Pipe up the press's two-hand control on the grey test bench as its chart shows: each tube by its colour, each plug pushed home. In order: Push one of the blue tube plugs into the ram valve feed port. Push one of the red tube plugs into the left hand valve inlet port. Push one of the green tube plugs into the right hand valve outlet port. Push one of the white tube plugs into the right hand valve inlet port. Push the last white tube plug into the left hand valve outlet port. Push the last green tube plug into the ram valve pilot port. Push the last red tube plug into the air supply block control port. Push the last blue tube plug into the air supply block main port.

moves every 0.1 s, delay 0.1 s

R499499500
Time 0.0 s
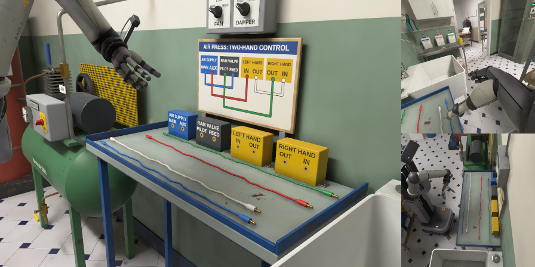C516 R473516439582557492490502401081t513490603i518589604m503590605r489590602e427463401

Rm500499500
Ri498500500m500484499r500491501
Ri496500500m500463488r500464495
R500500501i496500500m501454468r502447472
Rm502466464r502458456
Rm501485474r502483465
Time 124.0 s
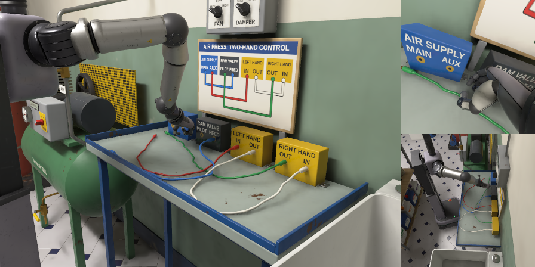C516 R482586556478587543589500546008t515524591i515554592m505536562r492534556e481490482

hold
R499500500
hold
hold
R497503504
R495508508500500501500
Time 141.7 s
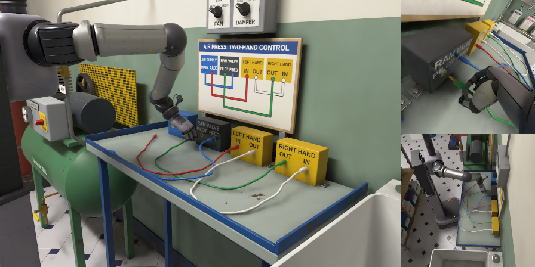C516 R492586539523591533570508429000t514529591i516545592m506537553r492536547e479495489

R505500505
R504499505
R504498505
R504497505
hold
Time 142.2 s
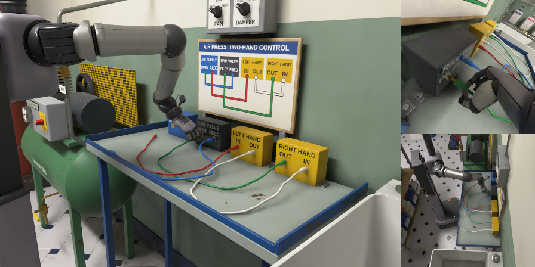C516 R495586541523591533570508429000t514529591i516545592m506537553r492536547e479495489

R502497504t501507497i501493496
Rt502508497m500500499
Rt502509496i502491495
Rt503510495r500500499
Rt503511495i502490494
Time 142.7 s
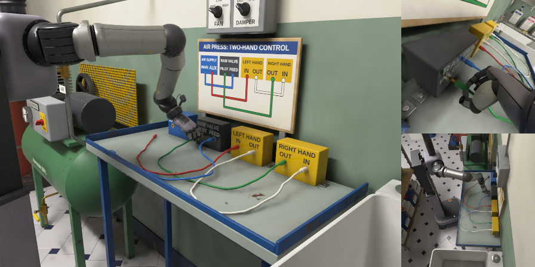C516 R495586541523591533570508429000t513529591i516545592m506537553r492536547e479495489

Ri502489494
R497498500
R493498497
R490498494
R488499491t502510495i501491494
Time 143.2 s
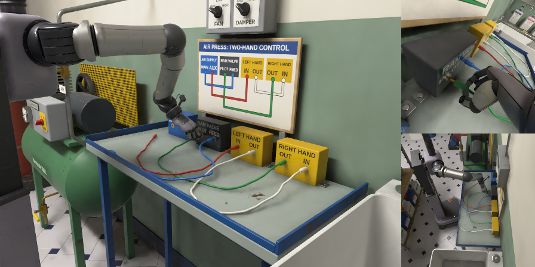C516 R493585541523591534570509429000t514529591i517545592m506537553r492536547e479495489

R490499492t501507497i500494496
Rt501506497i500494497
hold
Ri501494497m500500501r500500501
hold
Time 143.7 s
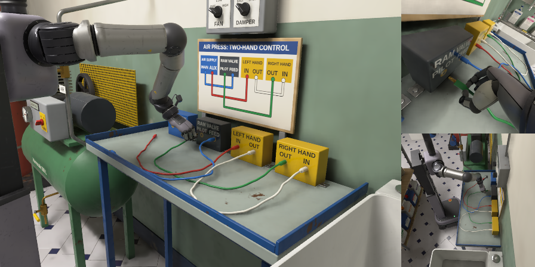C516 R491585539523591534570509429000t513529591i516545593m506537553r492536547e479494488

hold
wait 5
R504501501500501500500
R508503503
R509503504
R507502504500501500500
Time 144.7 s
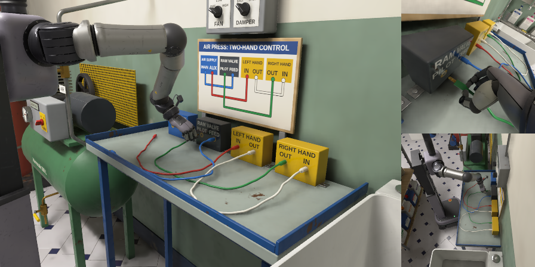C516 R493586539523591533569509428000t513529591i516545593m506537553r492536547e479495489

R505500504
R505499505
R504497506
R503496506
R501496505
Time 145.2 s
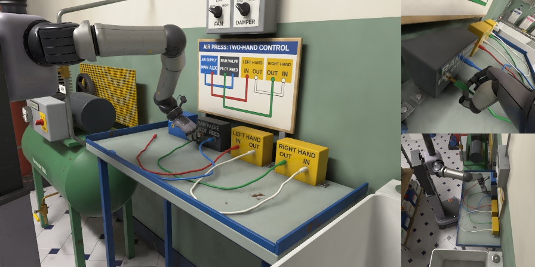C516 R495586541523591533569509428000t513529591i516545593m506537553r492536547e479495490

hold
Rt502507497i501493496
Rt502508496i501492495
Rt502509496i502491495m500500499
Rt502510495i502490494r500500499
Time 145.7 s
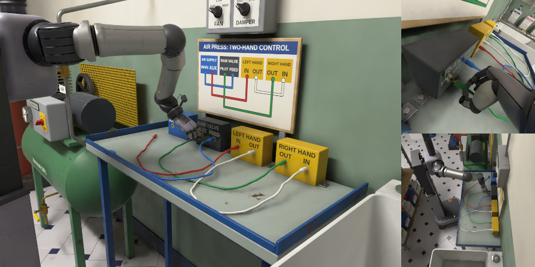C516 R495586541523591533568509428000t513529591i515545592m506537553r492536547e479495490

R501498502t503512494i503488493
R502496505t503514492i503487491
R504495508
R507495510i503487491
R509496511
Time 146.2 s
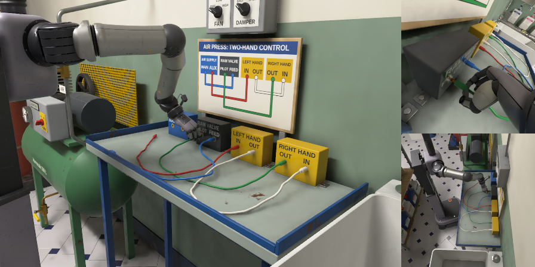C516 R496585542523592533569508428000t513529591i516545592m506537552r492536547e478495491

R510497511
R512497513
R511497513
R510497513
R509497513
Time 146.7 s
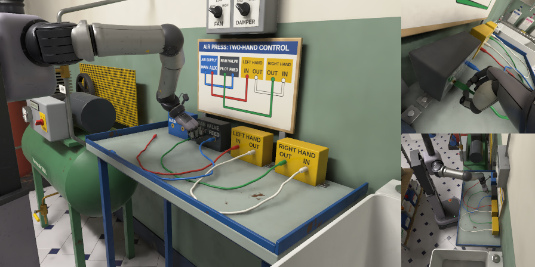C516 R497585543523592532568508427000t512529590i516546592m506537552r492536547e478495492

hold
hold
hold
R500499503
R496499499e502502496
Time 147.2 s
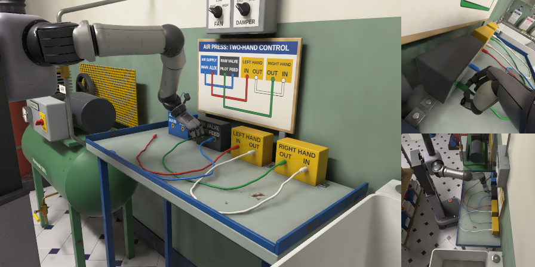C516 R498585545523592533568508427000t510529590i515546592m506537552r492536547e478495492

R495499497
R494499497
hold
Rt503511495i502489494
Rt502510496i502491495
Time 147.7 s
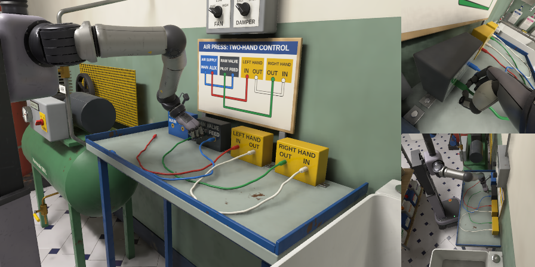C516 R497585544523591533569509428000t514529591i516545592m506537552r492536547e478495491

Rt502511495i502490494
Rt501512494i502488493
Rt501508496i502492496
Rt501507496
Rt501509496i501491495
R499498500t500511494i500489492
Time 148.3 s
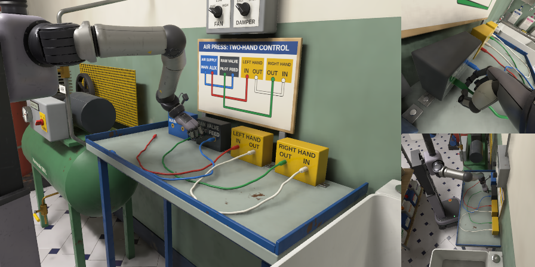C516 R497585543523592533568509428000t516529591i519546593m506537552r492536547e478495490

R496498498t500515492i498486490
R493498496t501517490i499485488
R496498497t502517490i503484488
R500498500
R504498503
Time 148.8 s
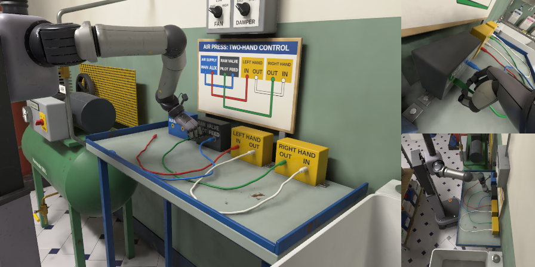C516 R496585543523591533569509428000t516530591i516545592m506537552r492536547e479495490

R507498505
R510498508
R512497510
R511497511
R510496511
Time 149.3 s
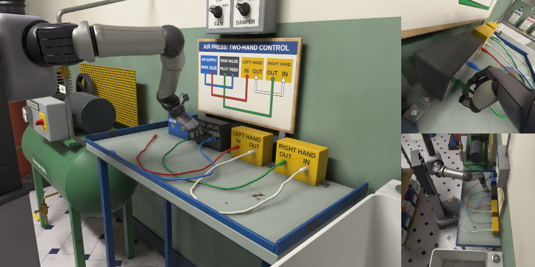C516 R497585544523592532569508428000t513530591i516545592m506537552r492536547e478496491

hold
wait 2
R507497511
R506497511
R508496511
R510495510t503515491i503484489
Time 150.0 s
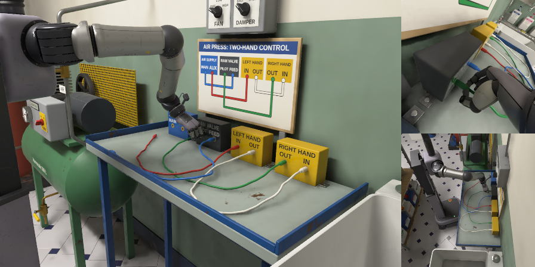C516 R497585544523592532568508427000t513531590i516546592m506537552r492536547e478496492

R511495511
R511495512
hold
R510496513
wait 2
R504497506
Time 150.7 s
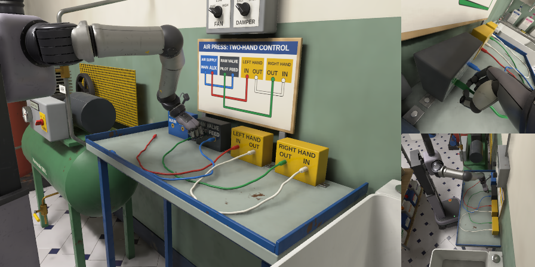C516 R497585544523592532568508427000t512530591i516546592m506537552r492536547e478496492

R499498500
R497499498
R496499498
hold
hold
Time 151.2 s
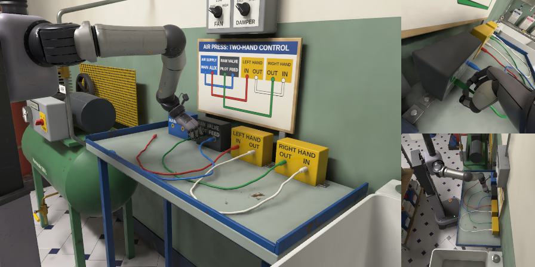C516 R497585544524591533568509428000t514531590i516545592m506537552r492536547e478495491

hold
hold
R492497494
R487497489
R482498485
R480498482
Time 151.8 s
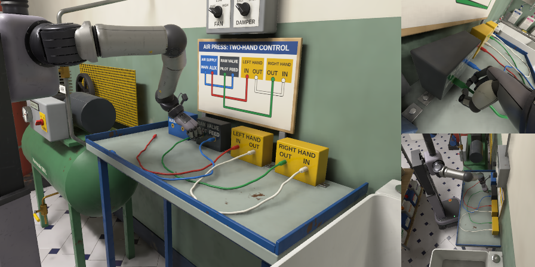C516 R495585542524591533569509428000t515531591i516544592m506537552r492536547e479495490

R482498484
hold
R495498496i503485490
Rt501511494i502489493
Rt500507497i501492496
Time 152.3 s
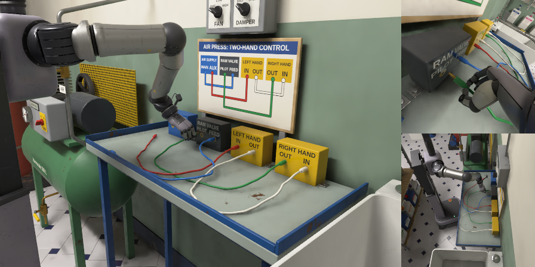C516 R491585539523591533569509428000t515530590i516545592m506537552r492536547e479494488

hold
hold
Ri502492495
Rt500509496i502491494
Rt500508496i501492495
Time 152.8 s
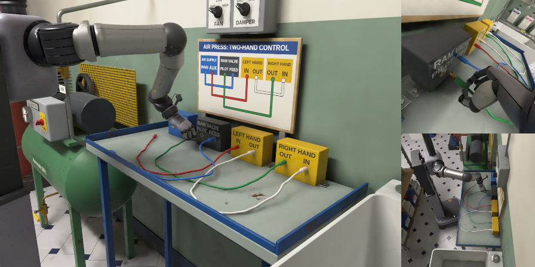C516 R491585539523591533569509428000t515530591i517545593m506537552r492536547e479494488

hold
hold
hold
hold
hold
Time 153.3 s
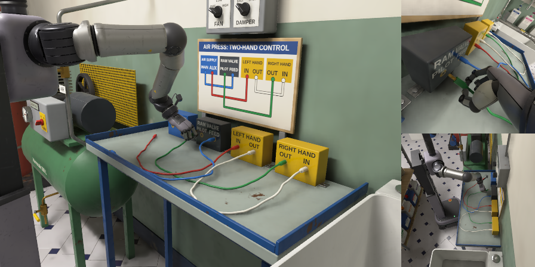C516 R491585539523591533569509428000t515531590i519544593m506537552r492536547e479494488

Rt501508496i499491494
Rt501507497i499492495
hold
hold
hold
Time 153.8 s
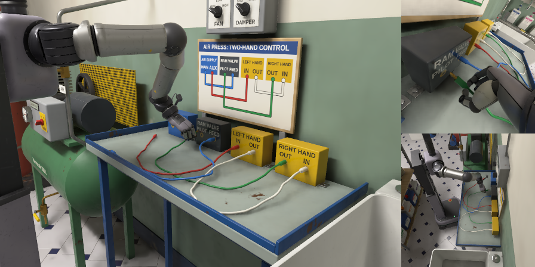C516 R491585539523591533569509428000t514530590i516545593m506537552r492536547e479494488

R499500500498501502500
R499501500495502505500
R500502500492504509500
R499503500490506511500
R499503501490506513500
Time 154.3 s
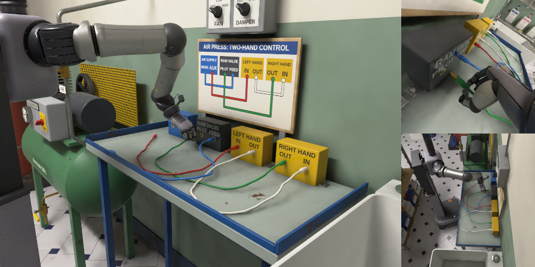C516 R491586538518595526565508425000t514530590i516545593m506537552r492536547e479494490

R499503501490506513500
R499502501491505512500
R499501500493505510500
hold
hold
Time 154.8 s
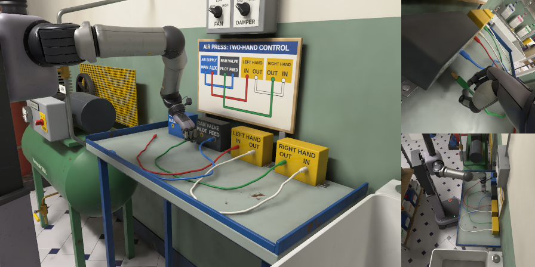C516 R491587538504599514558509419000t514530590i516545592m506537552r492536547e478496492

hold
hold
hold
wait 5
R501501503
R502503506
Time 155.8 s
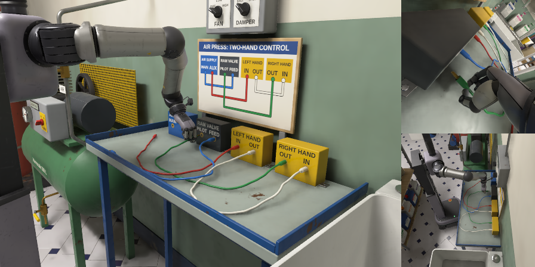C516 R491587538504599513558509419000t514530590i516545592m506537552r492536547e477496493

R503503507
R503502506
R504500505
R504499504
R505497504
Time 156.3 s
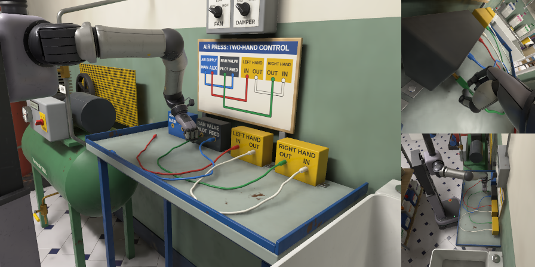C516 R492588541503599513558509419000t514530590i516545592m506537552r492536547e477498495

R505495504
hold
R502496502500500500500
Rt501509496i502491494
Rt501510495i502489493
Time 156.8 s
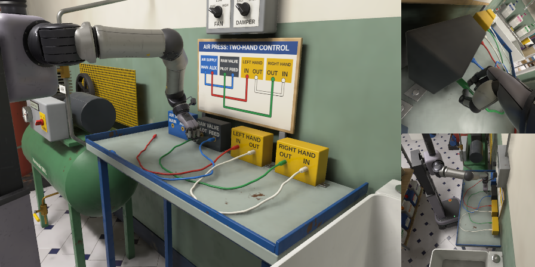C516 R494587541503599513558509419000t514531590i516545592m506537552r492536547e476498495

Rt502512494i503488492
Rt503513494i503487491
Rt503511495i503488491
Ri502490493
R503497502t503512494i503488492
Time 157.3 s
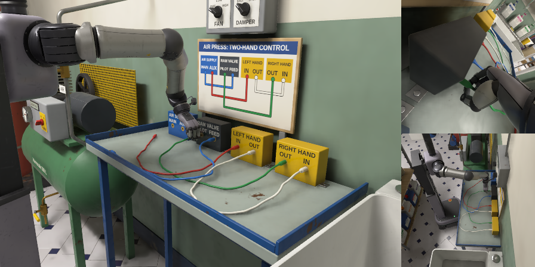C516 R494587542503599513558509419000t514534589i516541591m506537552r492536547e476498495

R506495505
R509495507
R510497508i503488491
R510498509t503513493
R511497510i503488490m500500501
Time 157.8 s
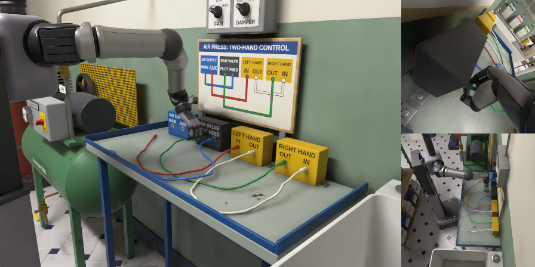C516 R496586543503599513558509419000t513534590i516540592m506538552r492536547e476498496

R509497510
R506496508t505514492
Ri503487489
hold
hold
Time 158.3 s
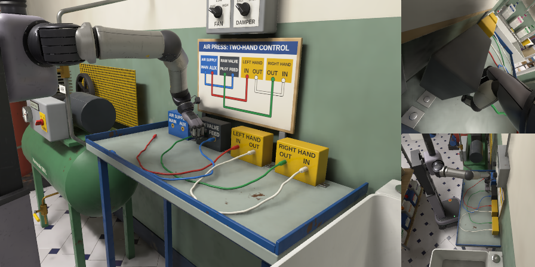C516 R497587545503599513558509419000t511535591i516541592m506538552r492536547e475499498

R500496500
R497497497
R496497495
R495497495
hold
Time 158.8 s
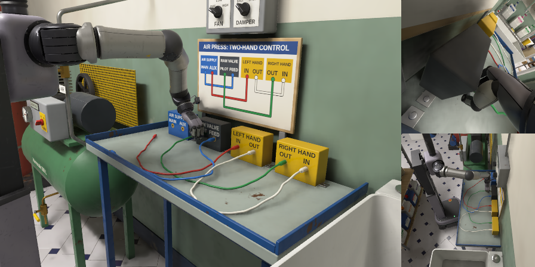C516 R497587545503599513558509419000t512535591i516540592m506538552r492536547e476498497

R496496496
hold
hold
hold
hold
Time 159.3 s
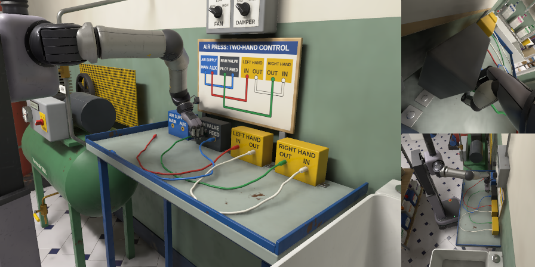C516 R497587544503599513558509419000t512535591i516540592m506538552r492536547e476498496

hold
Rt504508494i502493492m500499502r500499502
Rt503497498i500505497m500499504r500499504
Rt502490500i498514499m500499509r500498507
Rt501489501i498514500m500499507r500499507
Rt500491500i498511500m499500505
R499500500t501496499i500504500m499500504r500500502
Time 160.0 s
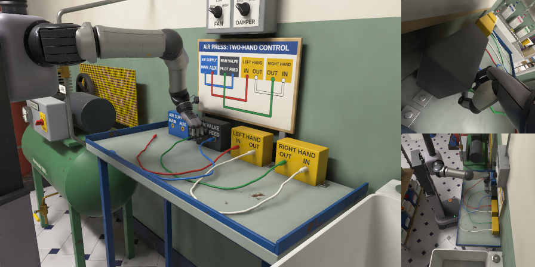C516 R496586543503599513558509419010t514523591i514555591m505537559r492534555e476498496

Rt500500499
R498498500t500501500i500499500m500500502
R496492498500500499500
R494484495501500498500
R491480492503500494500
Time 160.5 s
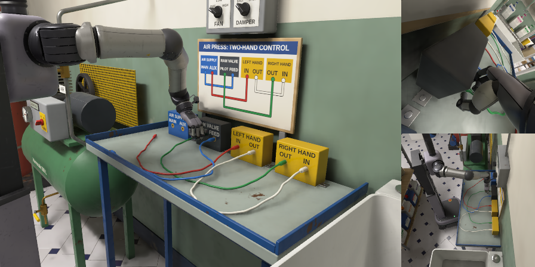C516 R496585543504599513558509419011t514523591i514556591m505536562r492534555e476496495

R489478490506500490500
R487480489508499486500e507486482
R486483488509499484500
R486486489510499484500
R487488490510499484500
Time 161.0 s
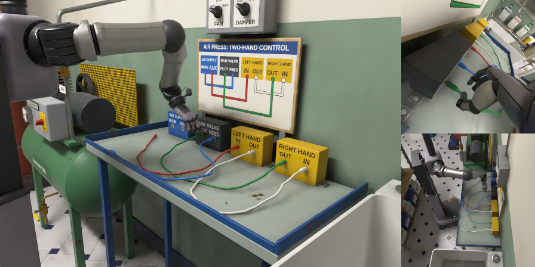C516 R492577539521595523560507420011t514523591i514556591m505536562r492534555e479491489

R488490491509499486500
R490492493508499488500
hold
R496497498
R498498499501500498500
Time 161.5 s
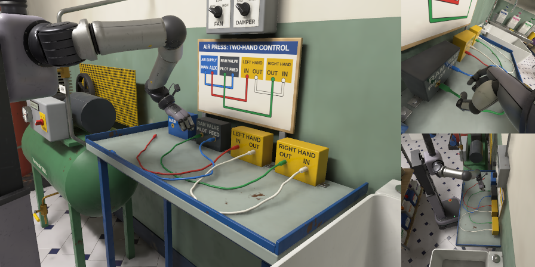C516 R489574537533589532562506422011t514523591i514556591m505536562r492534555e479489487

hold
hold
hold
R502502503499499502500
R506505507498497505500
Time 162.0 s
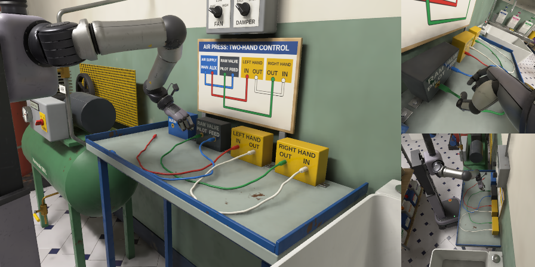C516 R489574537534588533562505422011t514523591i514556591m505536562r492534555e479489487

R510509511496496508500
R512512512495495509500
R512517512496495508500
R510521510497496507500
R507522508
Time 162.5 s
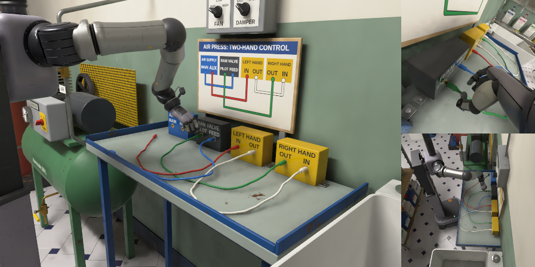C516 R494580541523593529566508425011t514523591i514556591m505536562r492534555e479492489

R504519505
R502513503
hold
hold
Rt500503500i500496500
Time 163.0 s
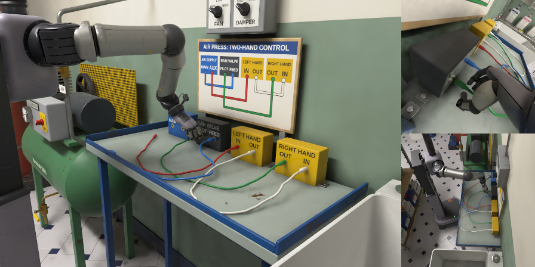C516 R495585543520594529566509426011t514523591i514556591m505536562r492534555e478495492

Rt500504500
Rt500504500i500495500
Ri500495500
Rt500502500i500495500
Rt500502500i500495500
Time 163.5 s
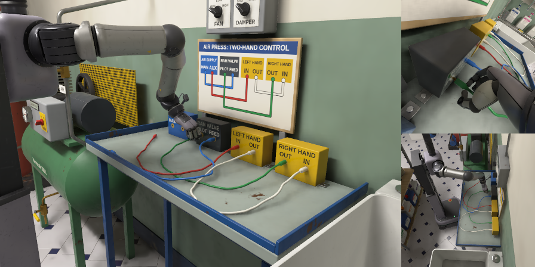C516 R495585543520593529566509426002t514528591i515549592m505536562r492534555e478495492

Rt500502500i501495500
Rt500503500i500499500
Rt500500499i500498499
Rt501505497i501494496m500500498r500500499
R499499500499500500500t501509495i502490494m500500497r500500497
Rt501510495i502490494
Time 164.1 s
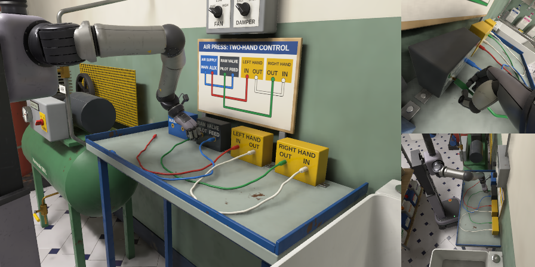C516 R495585543520593529566509426000t515529590i516546592m505536561r492534555e478495492

Rm500500497r500500498
Rr500500498
Rm500500497r500500498
Rr500500498
hold
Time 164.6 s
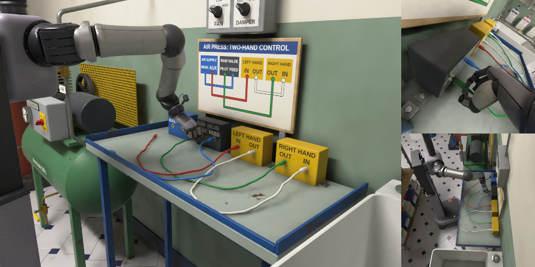C516 R495586542520594528566508425000t515530590i517546591m505537556r492534550e478495492

Rm500500498r500500498
hold
Rt501511494i501489493m500500498r500501498
R500498502t501512494i501488493m500501498
R500497502r500501499
R502497503t501511494r500501499
R504497505t501512493i502487492
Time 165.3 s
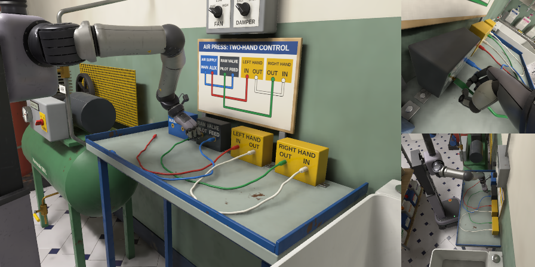C516 R495585543520594528566508425000t515530590i516546592m505538553r492535548e478495492

R507498506
R509498508
R510498510
R511498511
R509498511
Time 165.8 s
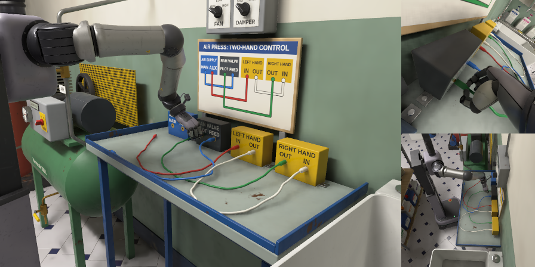C516 R497585544520594528566508425000t513531590i516546592m505538553r492536547e477495493

R506498510
hold
hold
hold
R501498504
R497499500
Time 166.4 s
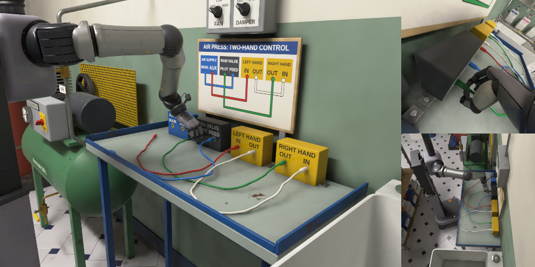C516 R497585544520594528566508425000t512531589i516546592m505538553r492536547e477495493

R495499498
R495499497
R495499498
hold
hold
